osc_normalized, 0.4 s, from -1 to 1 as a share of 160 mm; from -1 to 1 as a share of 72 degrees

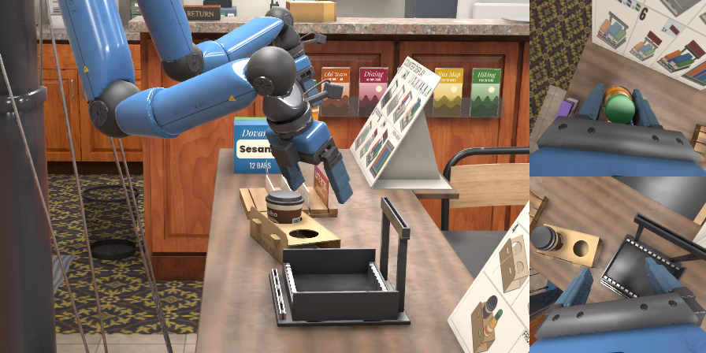R 521 -326 175, 32 38 -87, 77 -64 0, 94. L 462 589 165, 39 15 -91, 34 -94 -1, 49. Base. Camera 573 -1699 543, -10 96 -25, 99 10 1

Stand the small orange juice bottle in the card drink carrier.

[0.000, 0.000, 0.000, 0.000, 0.000, 0.000, -1.00, 0.193, -0.639, 0.125, -0.003, 0.002, -0.129, 0.06, 0.000, 0.000, 0.000]
